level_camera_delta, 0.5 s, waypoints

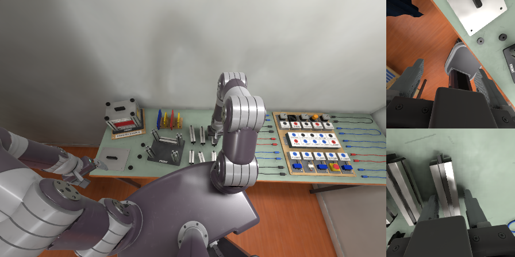R 134 862 421, 0 100 -1, 100 0 6, 47. L -440 669 146, -1 100 0, 79 0 61, 94. Base. Camera 885, 0 87 49, 100 0 0

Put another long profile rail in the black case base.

R500500500500500500473 L500500500 B500500500
